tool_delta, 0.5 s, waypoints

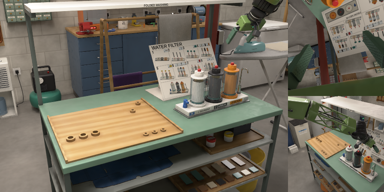R 451 274 1378, -20 79 58, -94 0 -33, 104. Base. Camera 592, 0 38 93, 100 0 0

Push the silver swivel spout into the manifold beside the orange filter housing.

R498504493500504500500 B500500500
